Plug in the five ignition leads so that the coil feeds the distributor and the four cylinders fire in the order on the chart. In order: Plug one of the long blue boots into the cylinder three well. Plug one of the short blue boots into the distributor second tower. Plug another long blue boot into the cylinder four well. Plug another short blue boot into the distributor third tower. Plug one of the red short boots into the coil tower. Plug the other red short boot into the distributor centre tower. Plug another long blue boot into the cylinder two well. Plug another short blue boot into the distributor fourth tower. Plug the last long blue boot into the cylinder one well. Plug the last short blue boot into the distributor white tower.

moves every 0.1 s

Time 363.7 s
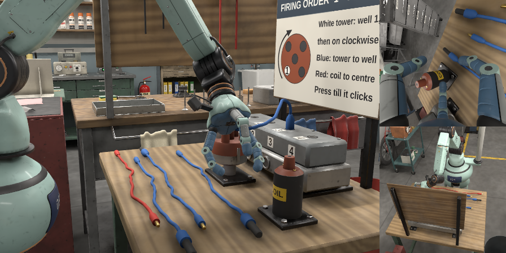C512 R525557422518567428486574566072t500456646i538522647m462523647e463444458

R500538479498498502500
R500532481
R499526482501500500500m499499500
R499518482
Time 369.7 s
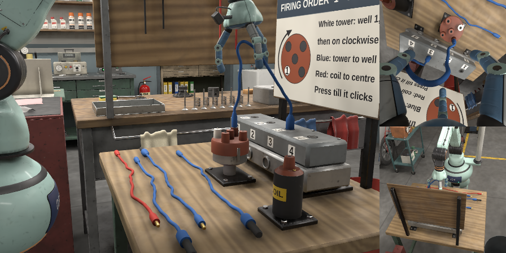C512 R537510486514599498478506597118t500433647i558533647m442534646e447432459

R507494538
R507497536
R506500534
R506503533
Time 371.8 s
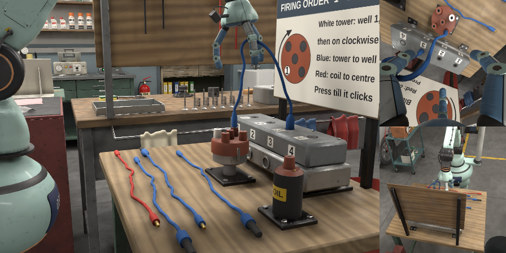C512 R536509493516599498477506597118t500433647i558533647m442534646e447433462

R491501475
R493501481500500499500
R497501490
hold
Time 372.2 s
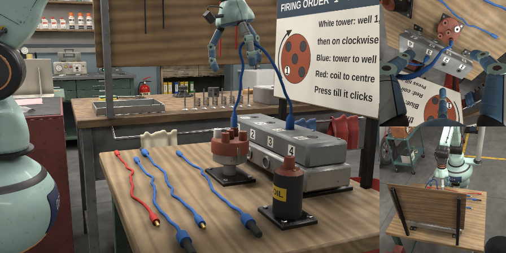C512 R533510485517598498477506597118t500433647i558533647m442534646e442430458

hold
hold
hold
R504500511
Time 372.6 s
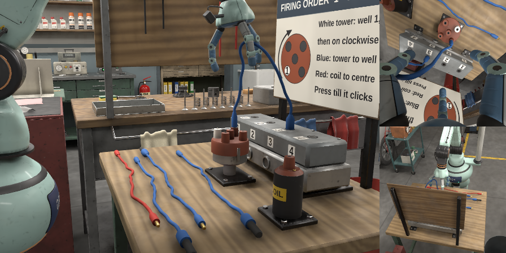C512 R533510485517598498478506597118t500433647i558533647m442534646e442430458

R509500524
R513502537
R516505544
R515509546
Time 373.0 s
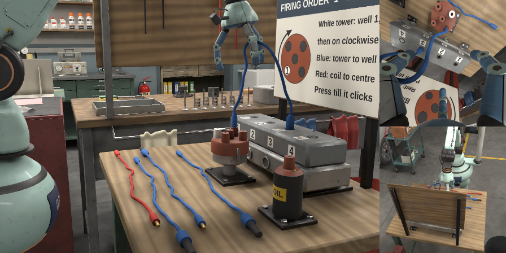C512 R538510499517598497478507597118t500433647i558533647m442534646e450436465

R513513544
R512516542
R510519540
R508520535
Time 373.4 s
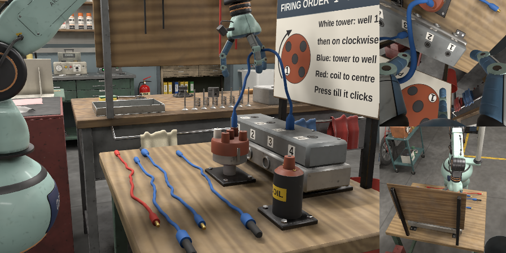C512 R543517518517599497478507597118t500433647i558533647m442534646e459446476

R507519529
R506519525
R504520524
R503517519
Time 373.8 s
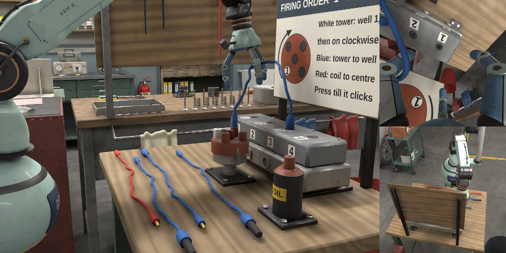C512 R546525529517599497478507597118t500433647i558533647m442534646e463456483

R502511513
R500499500
R496487487
R493476475
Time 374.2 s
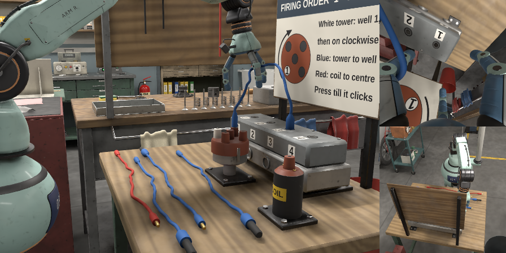C512 R546526530517598498478506597118t500433647i558533647m442534646e463455483

R491471467
R488473463499500500500
R486477459499500499500
R483482455499500498500
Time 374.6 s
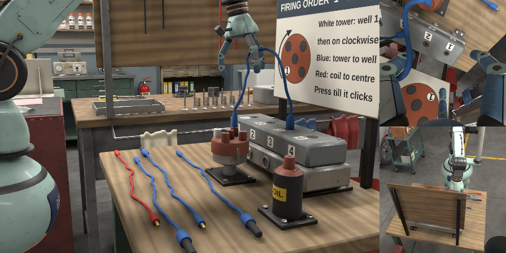C512 R542515517518598498478506597118t500433647i558533647m442534646e455442473

R480487453499500498500
R479491453499500498500
R480493454499500498500
R483495460499500498500
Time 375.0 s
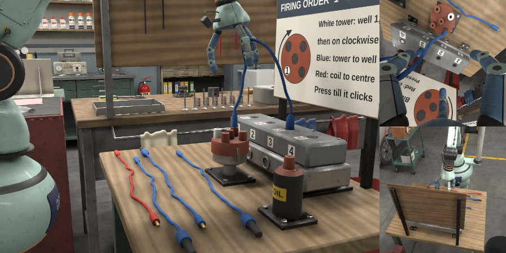C512 R533510496522597497478508597118t500433647i558533647m442534646e441429461

R487497471499501498500
R493498486
R498499496499500500500
hold
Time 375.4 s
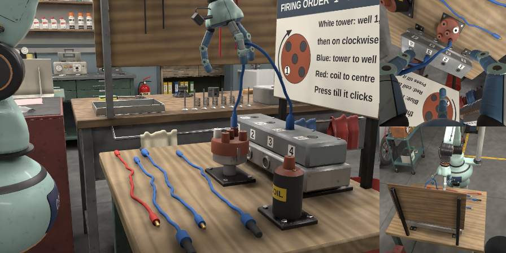C512 R528509486525597496478509597118t500433647i558533647m442534646e435426457

hold
hold
hold
hold
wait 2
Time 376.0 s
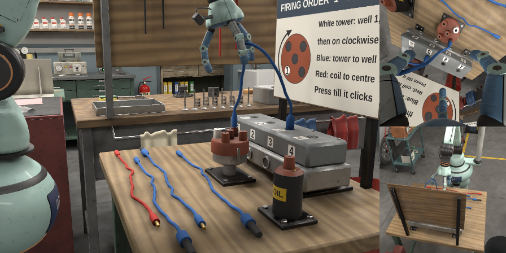C512 R528509486524597496478509597118t500433647i558533647m442534646e436426457

R491507502499499497500t500512500i490494500m511493500
R483515503498497494500
R477523504496496490500t500510500i490494500m511494500
R477530504496496488500t500505500i490494500m511494500
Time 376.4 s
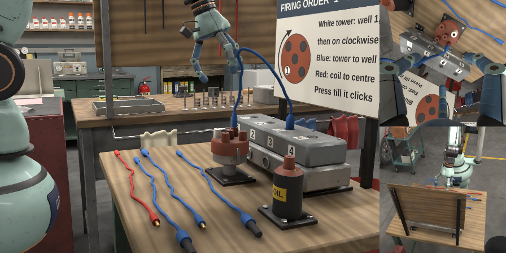C512 R521517487535593493476516596093t500445647i548527647m453527646e430424456

R489534502497496489500t500503500i489494500m511494500
R504534498498497492500t500504500i490494500m511494500
R512532497498499495500t500507500i490494500m510494500
R514528497499500497500t500508500i490494500m510494500
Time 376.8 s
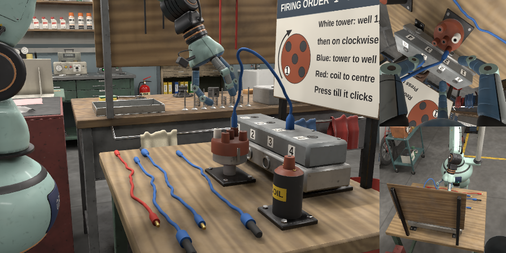C512 R523531487545589492475522594070t500451647i535520647m466520646e431425458

R512524497t500512500i489494500m510494500
R509521497t500512500i489494500m510494500
R508519498t500512500i490494500m509495500
R507518499t500512500i495497500m504498500
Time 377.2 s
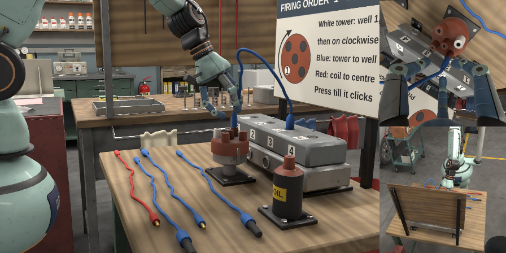C512 R528540486546588492475522594042t500465647i523513647m477513646e439429461

R505515499t500512500i496498500m504498500
R503510499t500503499i495497499m504498499
R502507499t500506498i489494496m511493496
R501505500t500503499i497499499m502499499
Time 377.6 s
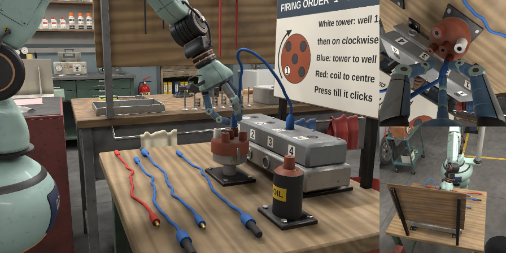C512 R529544485546588491475522594029t500473646i518510646m482511645e443431463

Rt500509498i493496497m506496497
Rt500499501i503502502m497502502
Rt500503499i496498498m504498499
Rt500498502i507504503m495503503
Rt500502501i499499502m501499502
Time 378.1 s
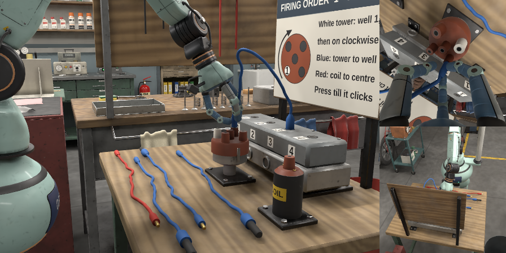C512 R529545485546588492475522594021t500478645i514509645m485509645e443431463

Rt500502501
Rt500504500i496497500m504498500
Rt500505501i495497500m505497500
Rt500504500i499499499m505497500
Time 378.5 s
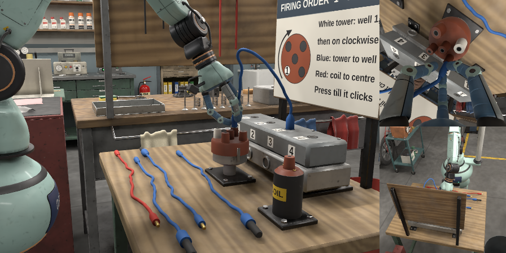C512 R529545485546588492475522594018t500482647i515508647m486508647e443431463

Rt500505500m501500500
Rt500506500
Rt500505500
Ri499500500
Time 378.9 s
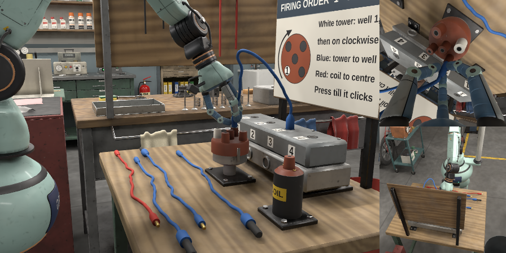C512 R529545485546588492475522594015t500487647i515508647m486508647e443431463

Rt500510494i486492492m515491491
Rt500520487i473485481m528484480
Rt500527481i466480471m535480470
Rt500526482m533481471
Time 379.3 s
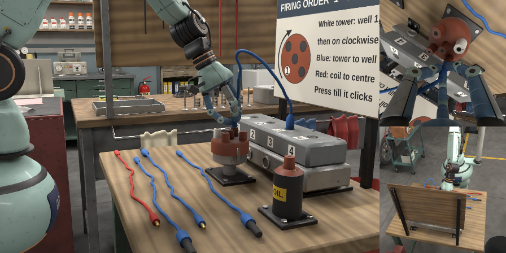C512 R529545485546588492475522594010t500490646i514508646m489506646e443431463

Rm533482472
Rt500525483
hold
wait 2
R501500500
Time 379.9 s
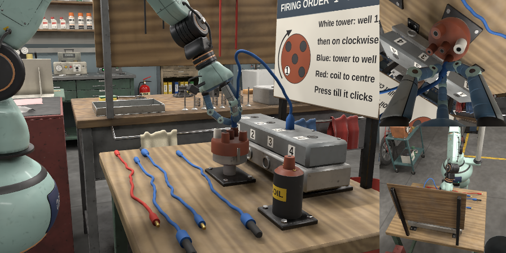C512 R529545485546589492475522594009t500490645i514508646m489506646e443431463

R501502500
R501504500
R501506500
R501508500
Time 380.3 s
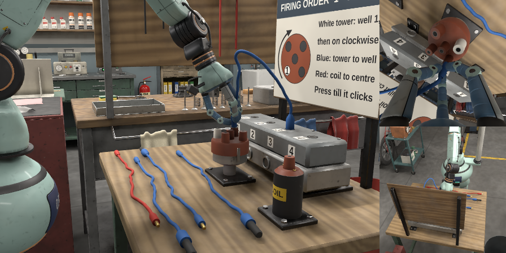C512 R529545485546588492475522594009t500490645i513507645m489505646e443431463

R501510500
R501511500i468481474m533483472
R502511499
hold
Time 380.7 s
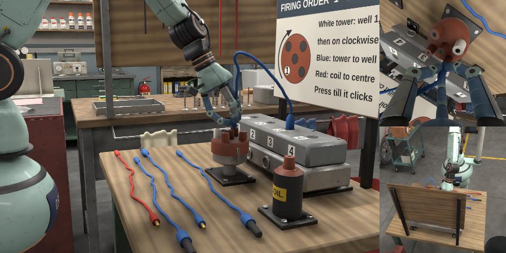C512 R529546485546588492475522594009t500490645i512508645m488504645e444431463

R502510500
hold
R502509500499499500500
R502507500
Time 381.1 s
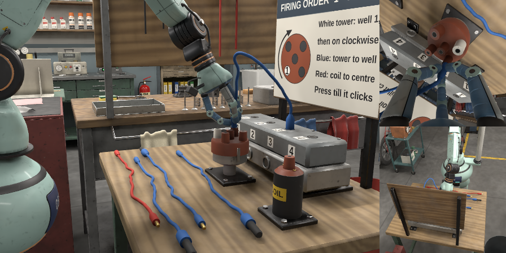C512 R529546485547588492474522594009t500490645i512508645m487504645e444431463

R502503500
R502500499
R502498500
R502498500
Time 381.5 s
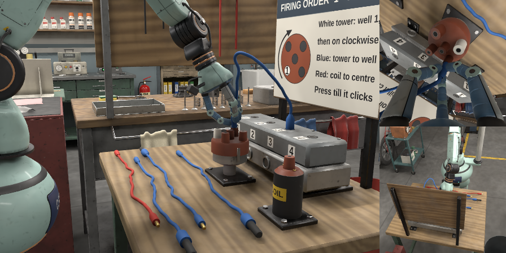C512 R529546485546589492474522594009t500490645i513508645m488505646e443431463

Rt500525483i467480472m533482472
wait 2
R501499500t500513492i482489488m519490488
R501500500t500500501i499500500m501500500
Rt500498500i502501500m499501500
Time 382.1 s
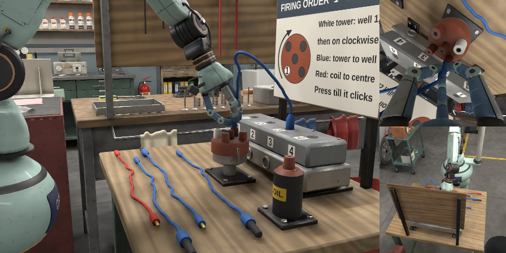C512 R529545485546589492474522594010t500489645i513508646m488505646e443431463

R501499500t500496499i504502500m497502499
R499495500t500489499i509505500m492505499
R497489500t500474500i522512500m479513499
R492480501t500472501i524513500m477515500
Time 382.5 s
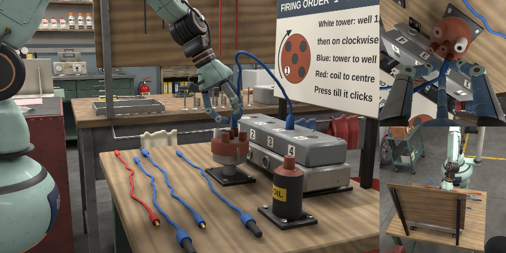C512 R529544485546588492474523594025t500481645i519512646m482508646e442430462

R486474500499501500500t500480501i516509501m483511501
R474480491495502502500
R464493480491504504500
R466506466488505505500m499501500
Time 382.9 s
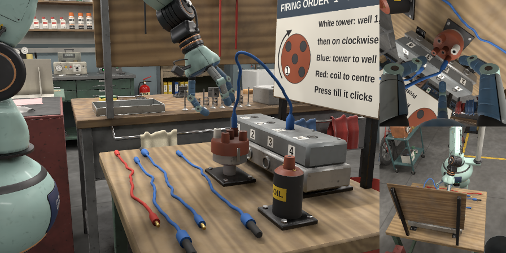C512 R518535481544588484476528593072t500456647i538522647m462521647e432425459

R474515453485506506500
R484521445484506506500
R493523442484506506500
R499523442485506506500
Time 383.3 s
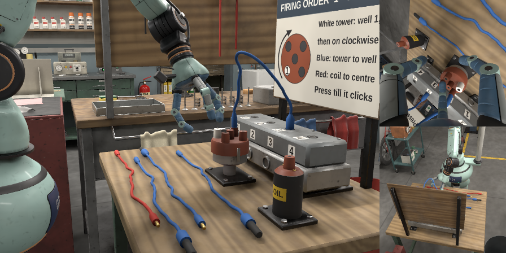C512 R510543458535586462480546587072t500456647i539523647m462522647e434426458

R503523441484506505500
R508523441483506505500
R515523444483506504500
R528523451484506504500
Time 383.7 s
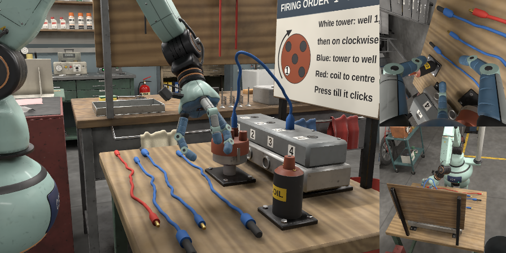C512 R513552433524577440483564575072t500456647i539523647m462522647e450434458

R537523460486505504500
R531528470490503502500
R518532480494501500500
R508530487
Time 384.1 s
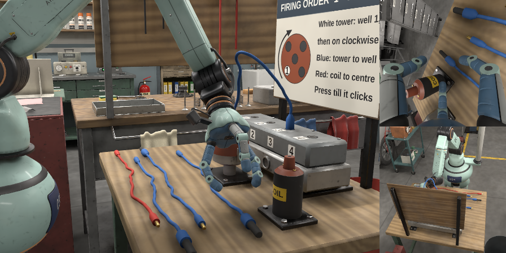C512 R525563419517568429485574566072t500456647i539523647m462522647e467448457

R503523492
R501513496
hold
hold
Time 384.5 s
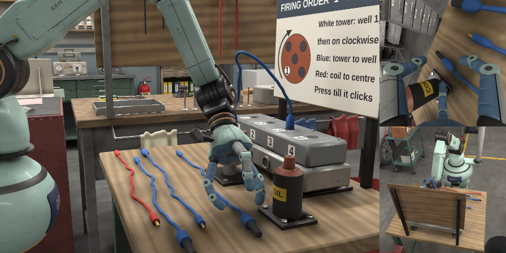C512 R526570417518567428485574565072t500456647i539523647m462522647e472453456

hold
R502511495t500512500i490494500m510494500
R504521491
R504522491500501501500t500512500i489494500m511494500
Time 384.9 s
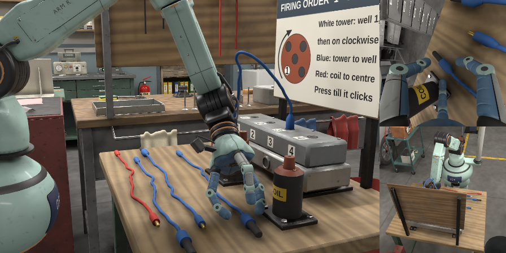C512 R527575414518567428485574565053t500466647i531518647m470517647e474456455

R502517493t500512500i489493500m511494500
R500512496500500500500t500512500i489493499m511497500
R501510497t500512500i489495500m510498501
Rt500502499i497502500m503502500
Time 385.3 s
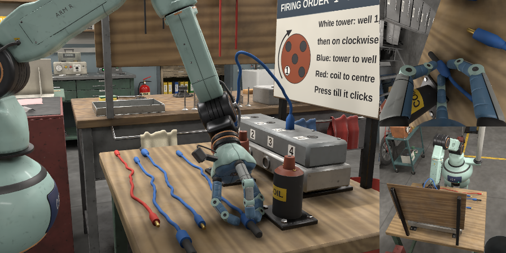C512 R527579413517567428485574565025t500479647i520506645m481507645e477460455

Rt500505498i492501498m507500498
Rm505501498
R500502499t500506498i494501499m506501499
R500499499t500506498i494501499m506500499
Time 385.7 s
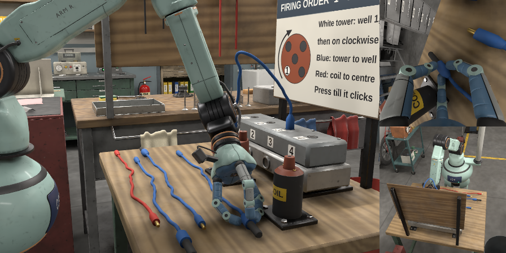C512 R527579413517567428485574565020t500480646i517506645m484506645e477460455

R500496499t500506498i493499498m507499498
R500491500t500506498i492497497m508497497
R500485500i490495495m510495495
R500480500t500504498i489494494m511495494
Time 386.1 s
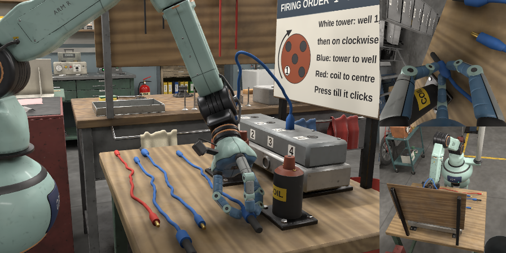C512 R527575413517567428485574565018t500484645i517507645m484507645e475457454

R500477500t500505498i488494494m512494494
R500477500t500506497i487494493
R500479500t500507497i486494493m513494493
R500488500i485494492m514494492
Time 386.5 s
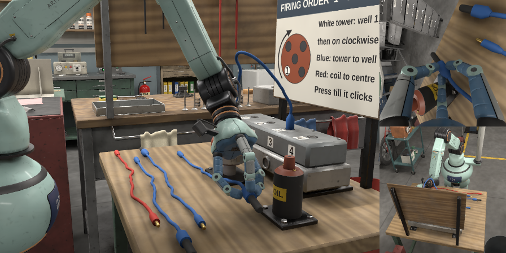C512 R527565413518567428485574565017t500484645i516506645m485506645e470451454

Rt500508497i484493492m515494492
Rt500509496i483492491m516493491
hold
R499497499t500510495i481491489m518492490
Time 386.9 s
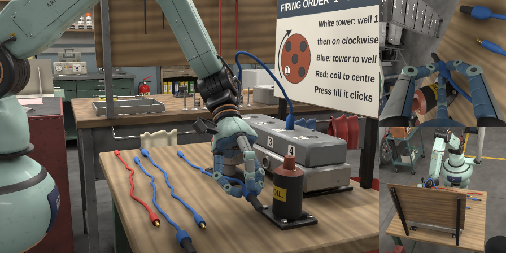C512 R527565413517567428485574565016t500484645i516506645m485506644e470450454

R496487494503500500500i480491489m519492489
R492474488507501500500t500511494i479491487m520491488
R487460480510501501500t500512494i478490487m521491487
R484449475512501501500i477490486m522490487
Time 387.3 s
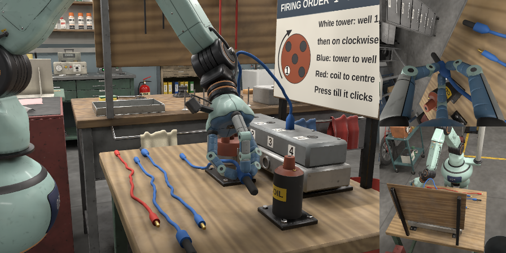C512 R523552406516575436485566573016t500485645i516505645m485506644e460440449

R482445474512501501500t500513493i476489484m523490485
R482444473513501501500
R483446474513501501500
R484445473512502501500
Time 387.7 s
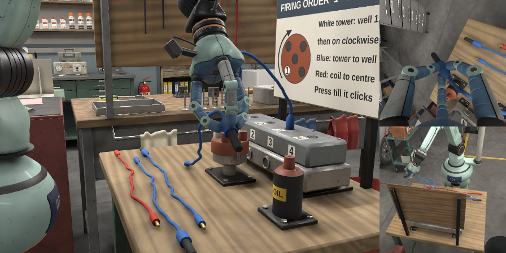C512 R515528395515586451486551585015t500485644i516505644m485505644e438426442

R483446473512502502500m524490485
R483445473513501502500
R485444475515501502500
R491447481517502503500
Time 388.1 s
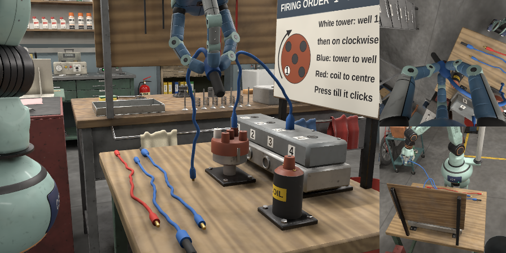C512 R508504385513595470487531594015t500485644i516505644m485505644e425422441

R508463501520502503500
R525481521522502503500
R536501535519502503500
R539515541516502503500
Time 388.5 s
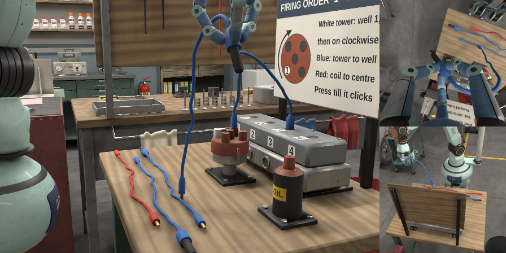C512 R519497396509600498489503599015t500485644i516505644m486505644e434425435

R539522544514501503500
R538523543513501502500t500512494i475490484m524491485
R539523544513502502500
R539523544514502502500
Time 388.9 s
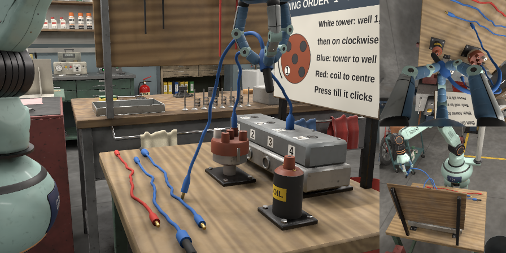C512 R533505413506599515491485599015t500485644i516505644m486505644e449433432

R539523543514502502500
R538524543513501503500
R539525544513501503500
R539524544513502502500
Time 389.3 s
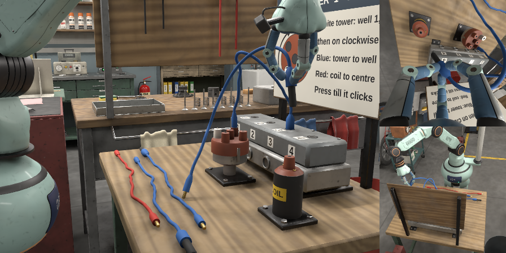C512 R550514431503594534493467594015t500485644i516505644m486506644e465446431

R539524544514502502500
R538525544514502503500
R535526541512502503500
R531527537511501502500i474490483
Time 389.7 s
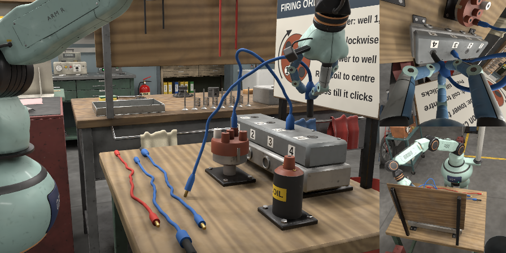C512 R566523450500586551497449586015t500485644i516505644m486506644e481466432

R520525524507501501500
R508523511504501501500
R502517503t500511494m524491484
R500514501
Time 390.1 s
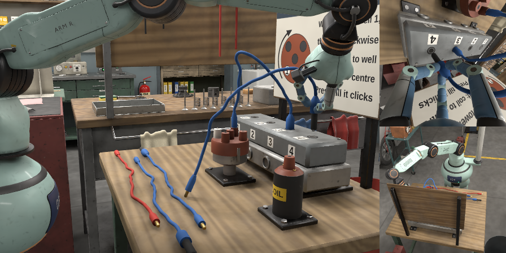C512 R571532456499582557498443582015t500485644i516505644m486505644e486477433

R500508501
R500503500i473491483
Rt500511495m524492485
hold
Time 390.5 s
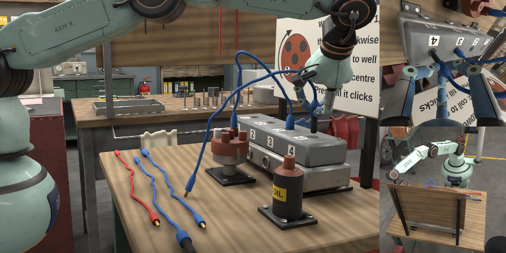C512 R571534456499582557498443582015t500485645i516505644m486505644e486477433

R500501500499500500500t500515492i470489478m527489481
R500503502497500502500t500518490i466487474m531487477
R500506503495500503500t500519489i466487473m532487476
R500506502496500502500
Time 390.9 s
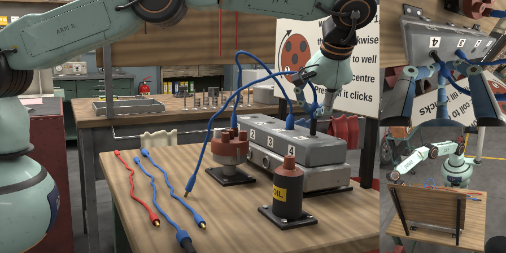C512 R571535457497585553499447585014t500486644i516505644m486505644e487479434

R500505501
R500504500t500518490
R500505500i465487473
R500507500
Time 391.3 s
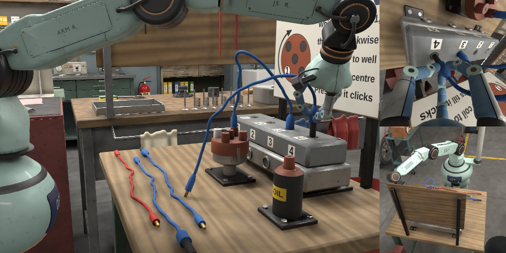C512 R571538457497585552500448585014t500486644i516505644m486505644e487479434

R500510500
R500513501
R499514501
R499516500
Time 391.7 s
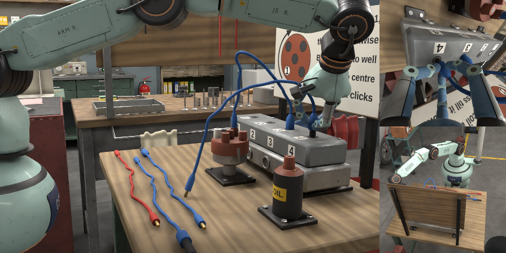C512 R571542457497585552500448585014t500486644i516505644m486506644e488480435

R500516500500500501500
R500518501t500516491i466486474
R500517501
R500514501
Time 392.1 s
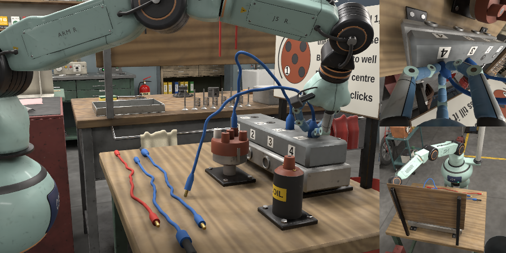C512 R571546457497585552500448585014t500487644i516506644m486506644e488482434

R500512501
Rt500520487i469485477m529484478
hold
hold
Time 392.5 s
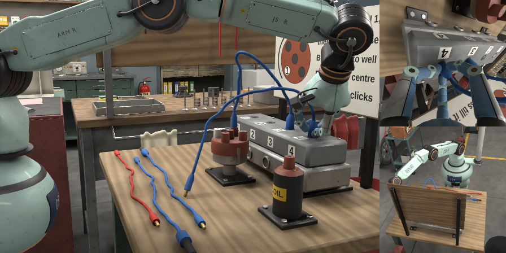C512 R571547457497585553500447585013t500489643i516507644m486507643e488482434

R500511502
hold
R500509502
R500505502
R500502502
